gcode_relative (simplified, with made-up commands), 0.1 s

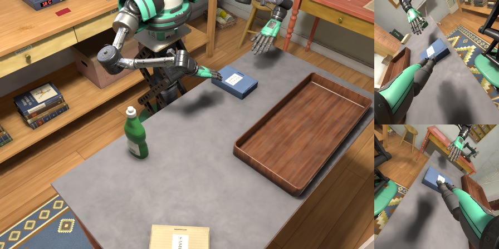R 459 -244 1062, -1 0 -100, 16 99 0, 29, tips 56 104 74, 27 143 97, 5 153 101, -18 144 98, -40 122 85. L 484 228 1052, 0 0 -100, -6 100 0, 30, tips 55 -104 75, 27 -143 97, 4 -154 102, -17 -145 97, -40 -123 85. Base. Camera 1133 -1047 1967, -46 49 -74, 73 68 0

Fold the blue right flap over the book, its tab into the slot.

M2
